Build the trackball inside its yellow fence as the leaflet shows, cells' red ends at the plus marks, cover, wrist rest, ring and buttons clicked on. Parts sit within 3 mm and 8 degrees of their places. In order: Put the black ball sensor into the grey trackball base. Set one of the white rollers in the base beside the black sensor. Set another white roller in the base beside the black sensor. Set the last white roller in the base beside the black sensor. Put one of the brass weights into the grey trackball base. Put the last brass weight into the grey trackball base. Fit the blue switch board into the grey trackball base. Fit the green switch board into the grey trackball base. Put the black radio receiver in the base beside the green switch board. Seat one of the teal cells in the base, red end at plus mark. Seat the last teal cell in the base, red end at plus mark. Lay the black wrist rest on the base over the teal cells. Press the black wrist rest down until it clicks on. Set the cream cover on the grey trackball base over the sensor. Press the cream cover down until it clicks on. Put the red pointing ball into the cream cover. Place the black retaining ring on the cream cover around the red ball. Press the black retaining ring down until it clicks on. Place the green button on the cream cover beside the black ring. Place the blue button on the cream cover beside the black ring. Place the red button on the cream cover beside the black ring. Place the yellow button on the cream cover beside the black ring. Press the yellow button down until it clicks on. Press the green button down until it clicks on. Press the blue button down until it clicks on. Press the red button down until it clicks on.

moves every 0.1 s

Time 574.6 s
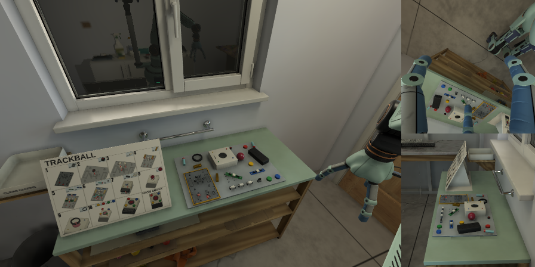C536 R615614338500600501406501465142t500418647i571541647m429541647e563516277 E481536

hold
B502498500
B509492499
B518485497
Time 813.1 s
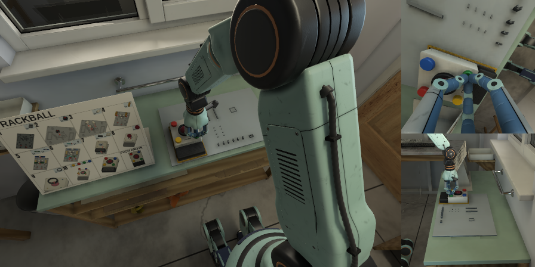C557 R498654353499600501515501401001t500492647i507504647m493504647e528527304 E483557

R500507501
R499498502
R497494509t500501499i500500499m501500499
R494492518t500501499
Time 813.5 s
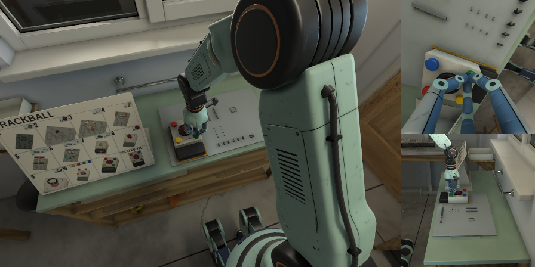C557 R498652355500600500515500401001t500491647i507503647m493503647e529527303 E483557

R490495533
R487499544
R489503538
R493506525500500500500
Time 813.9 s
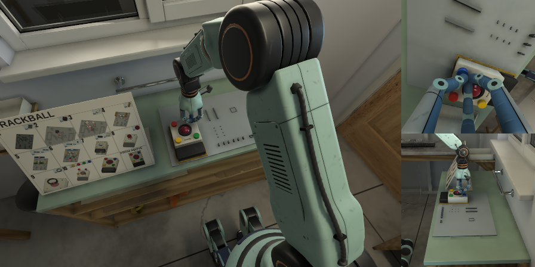C557 R493652370500600500515500401001t500491647i508504647m493504647e526535310 E483557

R497506512
R499506504
R499507500
R500510499
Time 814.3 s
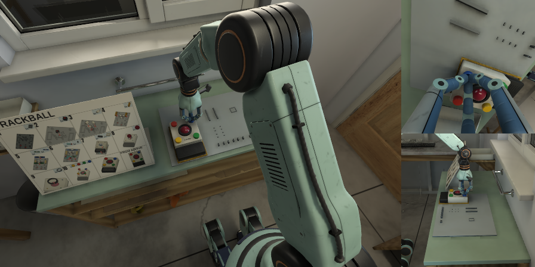C557 R492654373500600500515500401001t500492647i508504647m493504647e525538313 E483557

R500514499i498499500
R500517499m501499500
R500517499i497498500m501498500
Ri496498500
Rm502497500
hold
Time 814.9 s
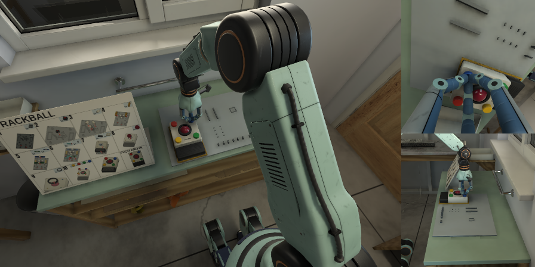C557 R492654374500600501515501401001t500492647i507504647m493504647e524538314 E483557

R499516499
R499507499
R498498499
R492494498i500501499m500501499
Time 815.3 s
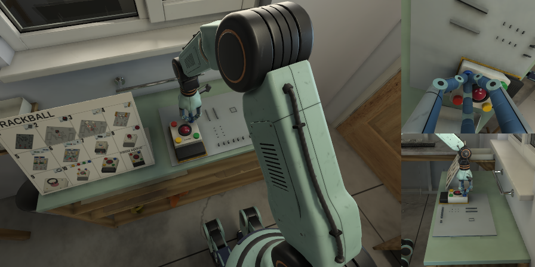C557 R492653372500600500515500401001t500491647i507503648m493503647e525538312 E483557

R483492495i500501499
R470495491m501501499
R461499488
R465503490
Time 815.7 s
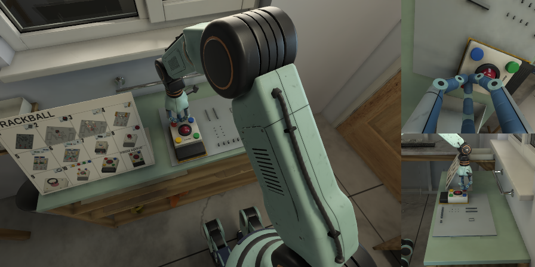C557 R478652368500600500515500401002t500491647i507505647m492505647e520539311 E483557

R478506493
R490506497
R497506499
R500508500
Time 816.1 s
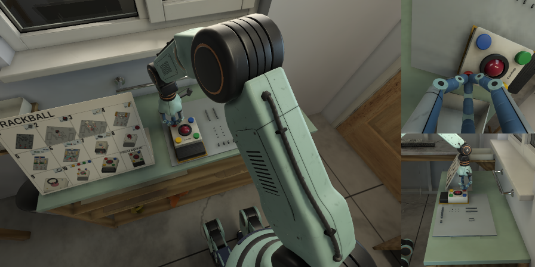C557 R474654367500600500515500401001t500492647i507505647m493505647e516541311 E483557

R500510499i499499500
R500514499i499498500m501498500
R501517499i498497500
Rt500501500m502497500
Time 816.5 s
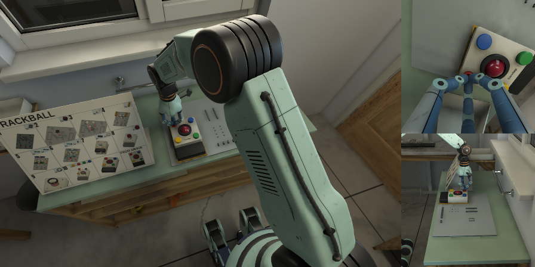C557 R473654368499600501515501401001t500492647i507505646m493504646e516541312 E483557

Ri497496500
Ri497496500m503496501
hold
R500515500
R500503501i499501499m500501499
R501491501t500503498i498502498m499503498
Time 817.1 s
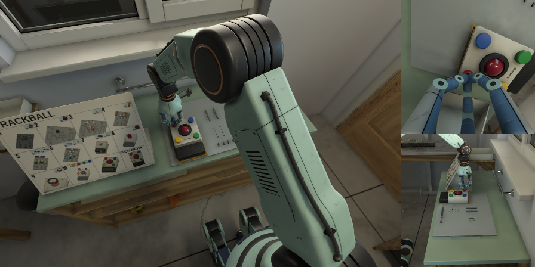C557 R474654367500600500515500401000t500491647i508503647m494503648e516541311 E483557

R501489501t500502499m498504497
Ri499500499m500501499
R500498500i500499500m501499500
Rm501498501
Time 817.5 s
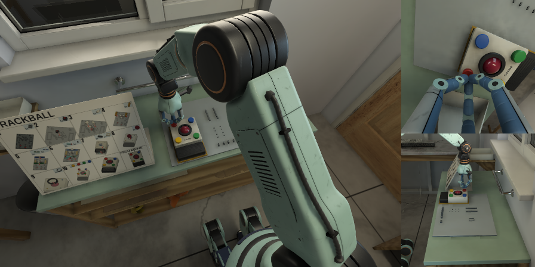C557 R474651367500600500515500401002t500492647i507505646m492506646e517539310 E483557

R500499500t500496498i506503496m494502496
R500493500t500479495i527515495m473515495
R502486499t500457500i537521501m463521501
R511477496t500460502i533519503m468519503
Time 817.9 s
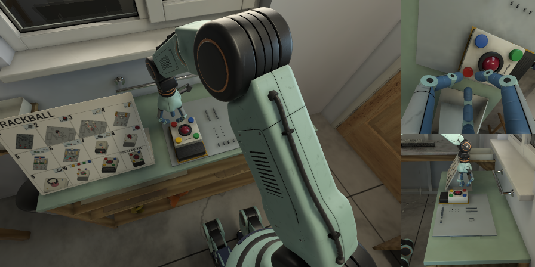C557 R474647367500600500515500401044t500473644i527516644m473515644e518538309 E483557

R521472492m481511503
R533477488
R541486484
R545490483i501500500
